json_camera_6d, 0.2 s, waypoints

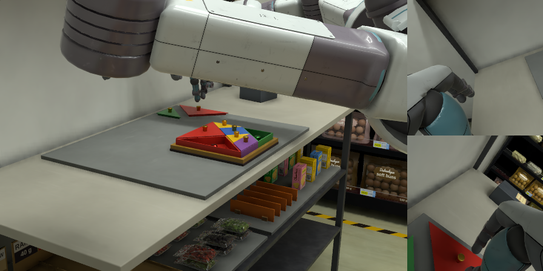R -11 -146 2042, -2 96 29, 44 -25 86, 13, tips 21 34 153, 23 81 155, 9 54 93. L -128 -135 1183, -1 96 29, 99 6 -16, 119, tips 22 14 152, 30 -130 154, 6 -130 154. Camera 549, 2 -96 -30
{"right": {"position": [-0.011, -0.146, 2.042], "rotation": [-0.898, -0.140, 0.417, 0.440, -0.252, 0.862], "gripper": 0.013, "thumb": [0.021, 0.034, 0.153], "index": [0.023, 0.081, 0.155], "middle": [0.009, 0.054, 0.093]}, "left": {"position": [-0.128, -0.135, 1.183], "rotation": [0.167, -0.289, 0.943, 0.986, 0.063, -0.155], "gripper": 0.119, "thumb": [0.022, 0.014, 0.152], "index": [0.030, -0.130, 0.154], "middle": [0.006, -0.130, 0.154]}}

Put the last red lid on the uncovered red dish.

{"right": {"position": [-0.017, -0.136, 2.062], "rotation": [-0.858, -0.163, 0.487, 0.513, -0.244, 0.823], "gripper": 0.013, "thumb": [0.022, 0.034, 0.153], "index": [0.023, 0.081, 0.155], "middle": [0.009, 0.054, 0.093]}, "left": {"position": [-0.128, -0.135, 1.183], "rotation": [0.167, -0.290, 0.942, 0.986, 0.066, -0.155], "gripper": 0.119, "thumb": [0.022, 0.014, 0.152], "index": [0.030, -0.130, 0.154], "middle": [0.006, -0.130, 0.154]}}
